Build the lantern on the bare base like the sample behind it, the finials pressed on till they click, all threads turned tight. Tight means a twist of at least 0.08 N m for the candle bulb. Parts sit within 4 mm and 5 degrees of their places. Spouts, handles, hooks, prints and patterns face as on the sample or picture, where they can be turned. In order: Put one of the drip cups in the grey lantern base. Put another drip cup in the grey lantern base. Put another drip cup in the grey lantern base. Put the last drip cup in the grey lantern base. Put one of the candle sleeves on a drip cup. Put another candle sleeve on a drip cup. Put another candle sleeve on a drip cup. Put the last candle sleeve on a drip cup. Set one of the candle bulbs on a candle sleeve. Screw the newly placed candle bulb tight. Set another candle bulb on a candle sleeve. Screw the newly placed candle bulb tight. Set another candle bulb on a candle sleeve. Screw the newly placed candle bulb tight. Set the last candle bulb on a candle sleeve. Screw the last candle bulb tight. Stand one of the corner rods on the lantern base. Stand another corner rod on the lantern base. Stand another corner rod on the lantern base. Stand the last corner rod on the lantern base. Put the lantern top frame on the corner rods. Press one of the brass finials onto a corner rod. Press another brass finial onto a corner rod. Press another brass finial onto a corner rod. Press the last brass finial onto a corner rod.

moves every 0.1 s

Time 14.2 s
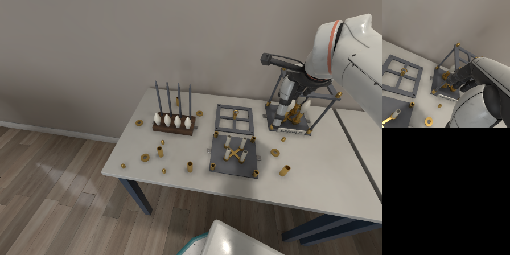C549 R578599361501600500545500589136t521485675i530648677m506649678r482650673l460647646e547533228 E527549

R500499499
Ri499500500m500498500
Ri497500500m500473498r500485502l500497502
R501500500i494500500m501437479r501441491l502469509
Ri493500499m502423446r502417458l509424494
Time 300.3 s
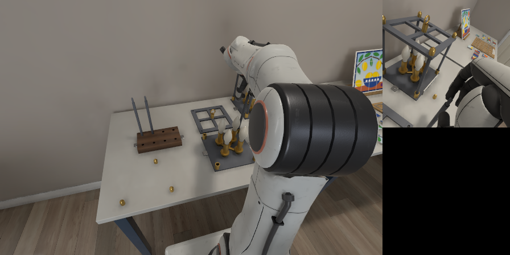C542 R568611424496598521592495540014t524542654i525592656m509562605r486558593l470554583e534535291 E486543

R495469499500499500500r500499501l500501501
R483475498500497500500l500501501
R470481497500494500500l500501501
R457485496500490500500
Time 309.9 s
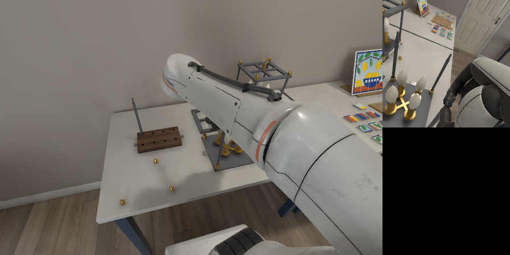C542 R533606366504598521600495507000t524551654i526578656m509564589r486561579l469560572e542536253 E486543

R501502504
hold
R500501500
R500502500
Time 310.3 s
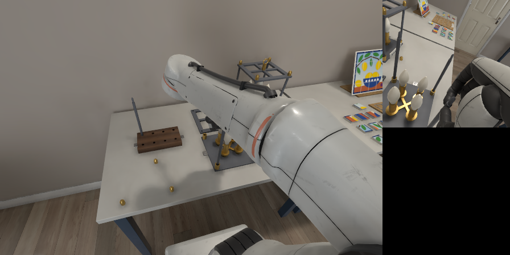C542 R533607368504598521600495507000t524551654i526578656m509564589r486561579l469560572e542535254 E486543

R500505500
R500507500
R500509499
R500513499
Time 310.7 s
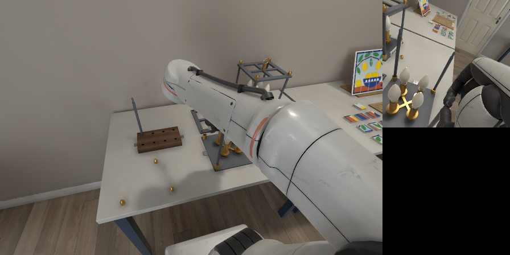C542 R533610367504598521600495507000t524551654i526578656m509564589r486561579l469560572e542535255 E486543

R500516499
R500511500
hold
hold
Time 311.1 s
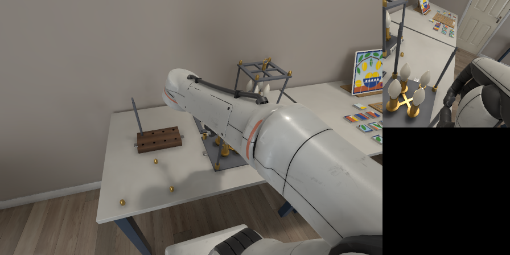C542 R533615367504598521600495507000t524551654i526578656m509564589r486561579l469560572e541535255 E486543

Rt501507497i501493496
Rt500502499i500497499
R500500500t500499500i500501500
Rt500499500
Rt500498500i500502500
Rt500498500i500502500
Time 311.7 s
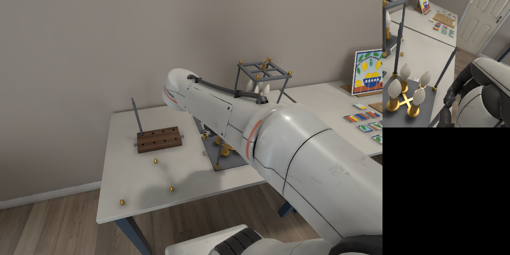C542 R533615367504598521600495507002t524549654i526580657m509564589r486561579l469560572e541535255 E486543

Rt500494500i499507499m500499503r500499502l500499502
Rt500492500i498511499m500499508l500500504
Rt501494500i499509500m500499508r500497508l500498505
Rt500498501m499500509r500498505l501497508
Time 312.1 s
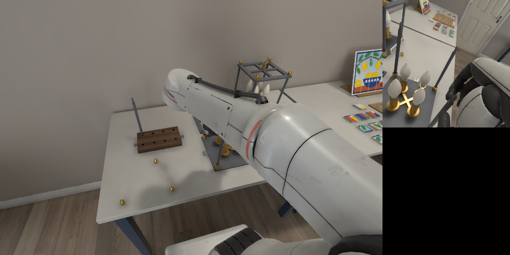C542 R533615367504598521600495507014t524541654i525590656m509563596r486560583l468559576e541535255 E486543

Rm499499508r500496506l501498505
Rt500501500m500499507r500497505l501500504
R501497500m500500503l501500502
R501486500m500500502r500500503l501500502
